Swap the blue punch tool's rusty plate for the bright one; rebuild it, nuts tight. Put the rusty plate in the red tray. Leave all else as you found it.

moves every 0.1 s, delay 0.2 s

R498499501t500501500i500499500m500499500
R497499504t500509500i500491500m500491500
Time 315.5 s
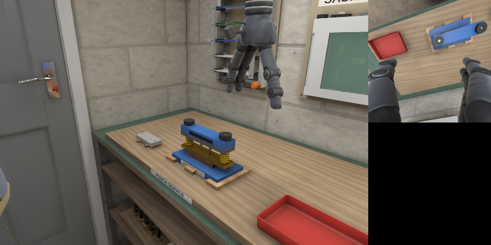C519 R542532401500600500469500595152t500408677i515590678m485590678e489430304

R495498509t500512500i500488500m500488500
R492498517500501500500t500511500i500489500m500489500
R489499524500502500500t500509499i500490499m500490499
R487502527499502500500t500507499i500489499m500489499
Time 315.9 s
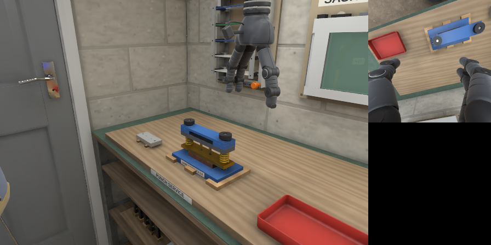C519 R541532404500600500469500595139t500418677i515580679m485580679e489431305

R487506528500502500500t500506500i500489500m500489500
R489507523500502500500t500506500i500488500m500488500e502506519
R492506516t500507500i500488500m500488500
R494503510t500508500i500488500m500488500
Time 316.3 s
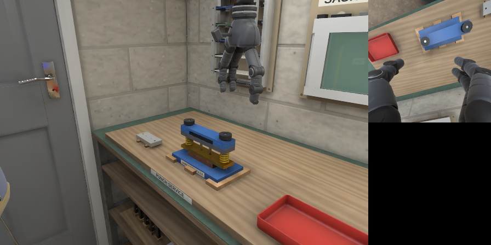C519 R537534415500600500472500596118t500427677i515567678m485567678e490432314

Rt500508500i500488500m500488500
Rt500509500i500488500m500488500
Rt500509500i500488500m500488500
Rt500509500i500488500m500488500
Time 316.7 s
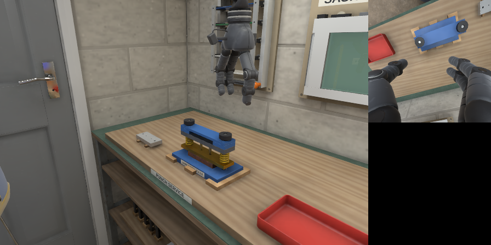C519 R535536418500600500473500596095t500436677i515553678m485553678e490433317

Rt500509500i500488500m500488500
Rt500510500i500495500m500495500
R498498501t500511500i500495500m500495500
Rt500512500
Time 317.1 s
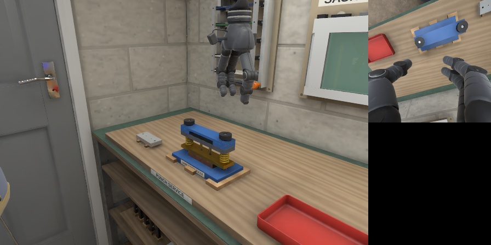C519 R535536418500600500473500596067t500448677i515538678m485538678e490433317

R498498501t500507500i500499500m500499500
Rt500507499i500493499m500493499
Rt500504500i500499500m500499500
R498499500t500505499i500496499m500496499
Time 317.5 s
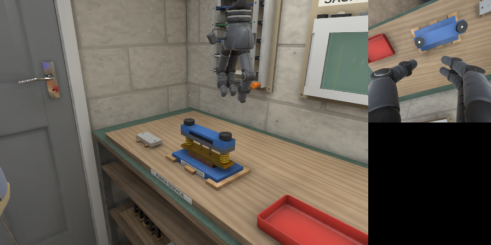C519 R535535418500600500473500596054t500459677i515536678m485536678e490433317

R495503495t500503500i500499500m500499500
R492508489i500499500m500499500
R488515481500501500500t500509498i500493499m500493499
R485521476t500503500i500499500m500499500
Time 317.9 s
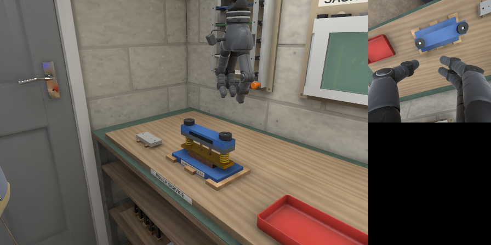C519 R534537417500600500473500596047t500463676i515533678m485533678e490433316

R485526477t500507499i500495499m500495499
R488528482500501500500t500498502i500503501m500503501e511513482
R492528490t500498501e510513491
R495525496i500503501m500503501e511514497
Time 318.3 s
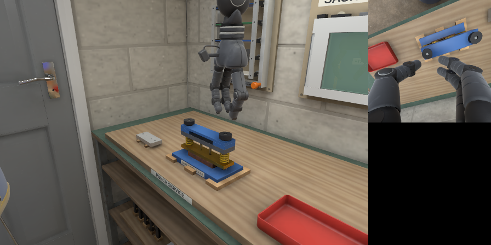C519 R528548407500600500474500597037t500470676i515529677m485529677e495438304

R498521500e511514500
R499517500e508511501
R498508500
R498501500
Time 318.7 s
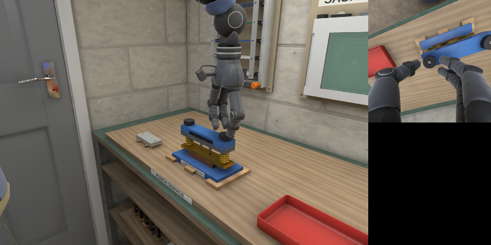C519 R528557406500600500475500597043t500467677i515532678m485532678e498441303

hold
hold
R499500501
R500502501
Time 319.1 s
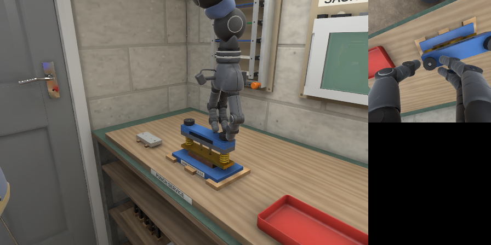C519 R527558405500600500475500597043t500466677i515532678m485532678e499442303

R500503501
R500503501
R499503501
R498504501
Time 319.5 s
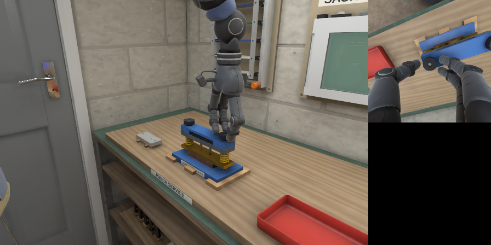C519 R528560405500600500475500597043t500466677i515532678m485532678e499443303

R498504501
R499498500
R499498500
hold
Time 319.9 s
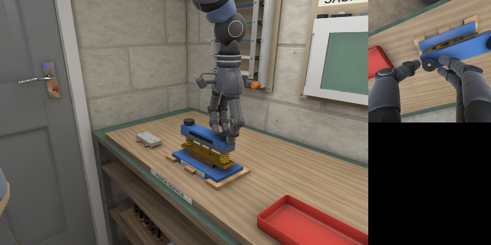C519 R528561406500600500475500597042t500466677i515531678m485531678e500444303

hold
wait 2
Rt500505500i500495500m500495500
R499497500
Rt500505500i500495500
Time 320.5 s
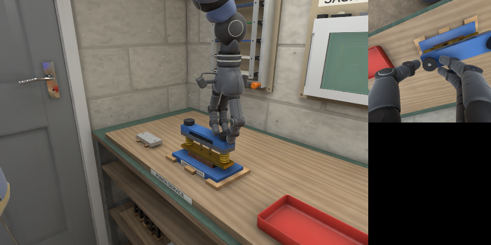C519 R528561406500600500475500597043t500467677i515532678m485532678e500444303

Rt500505500i500495500m500495500
R499498501500499500500t500505500i500495500m500495500
Rt500505500i500495500
R498499501500499500500t500499500i500495500m500495500
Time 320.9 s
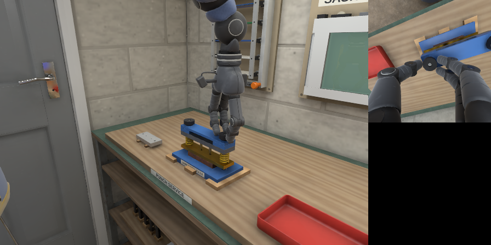C519 R528560405500600500475500597032t500472676i515526678m485527678e500444303

R498499501500497500500i500499500m500495500
R499499501500494500500m500495500
R499499501500490500500t500512497i500493498m500495498
R499499500500486500500t500521493i500486495m500489496
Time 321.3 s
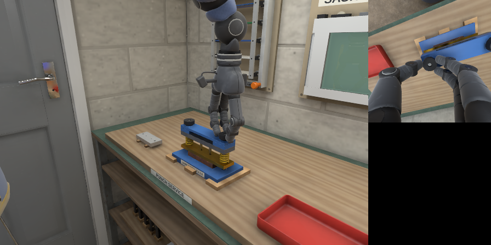C519 R528560406500600500472500596027t500472677i515522678m485522678e500444303

R499499500500480500500t500516495i500490497m500493497
R498498501500472500500t500517494i500489496m500491496e494492505
R498498501500464500500t500519493i500486495m500488495
R498498501500456500500t500521491i500484494m500486494e490487507
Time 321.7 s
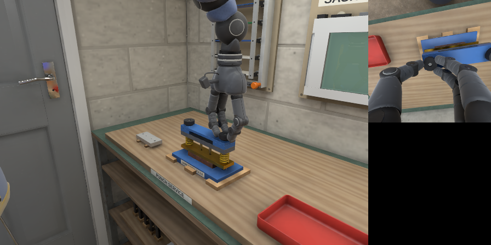C519 R528560405500600500453500588023t500475677i515521678m485520678e499442303

R498498501500451500500t500525489i500482493m500483493
R498498501500449500500t500528487i500480492m500481492e488486508
R498498501501448500500t500527488
R498498501501447500500e487485508
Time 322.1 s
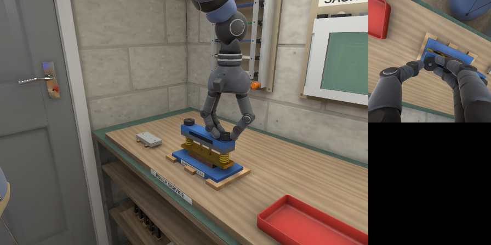C519 R528560406500600500411500546022t500476676i515521678m485520677e494437306

R498498501501447500500
R498498501500447500500e485485511
R498498500500447500500
R498498500501447500500e484486512
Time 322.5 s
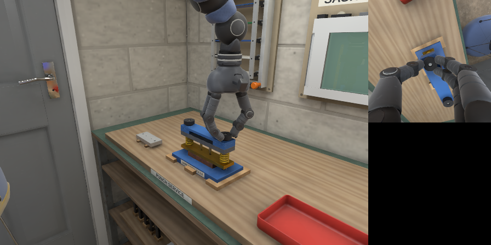C519 R528560406500600500404500471022t500476676i515521678m485520677e488430310

R499498500501447500500
R499498500501448500500
R499498500501448500500
R499498500501447500500e483487515
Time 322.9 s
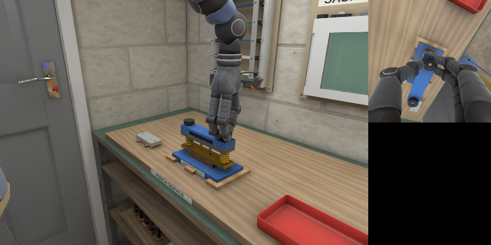C519 R528560406500600500453500412022t500476676i515521677m485520677e481423315

R499498500500448499500
R499498500500449499500
R499498500501451500500
R500498500501452501500e495498506
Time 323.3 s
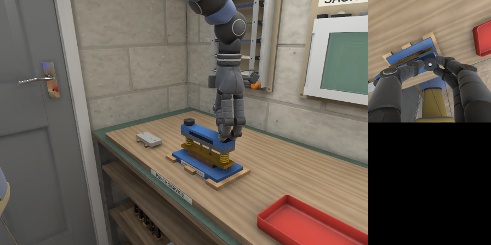C519 R527560406500600500527500404022t500476676i515521677m485520677e473417321

R500498500500452500500e501501502
R500498500500452500500e504502500
R500498500500452500500e504502500
R500498501500460500500e503503500
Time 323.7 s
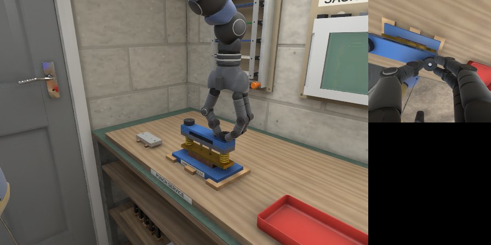C519 R527560406500600500589500454022t500476676i515521677m485520677e469415324

R500498501500478500500
hold
hold
R499499501500500500500
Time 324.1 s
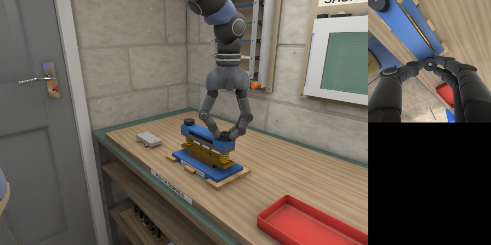C519 R527560405500600500600500497022t500476676i515521677m485520677e469415324

hold
hold
hold
R499499501500500500500
